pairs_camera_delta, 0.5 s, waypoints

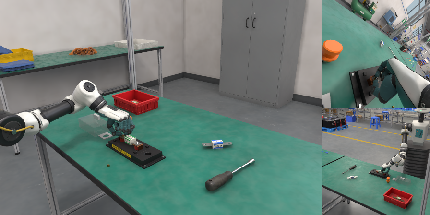R -146 113 1062, 17 96 21, 98 -14 -15, 1, tips 17 35 106, 19 58 109, 7 44 67, -10 41 60, -22 41 54. Base. Camera 513, -4 -94 -35

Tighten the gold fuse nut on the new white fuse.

position x=+3 y=-2 z=-1 rotation rx=-9.2 ry=-54.3 rz=-11.8 grip=+2 thumb thumb_x=+0 thumb_y=-1 thumb_z=+0 index index_x=+0 index_y=+3 index_z=+0 middle middle_x=+0 middle_y=-1 middle_z=+5 ring ring_x=+0 ring_y=+0 ring_z=+4 little little_x=+1 little_y=-2 little_z=+3 | base forward=+0 left=+0 turn_left=+0.0
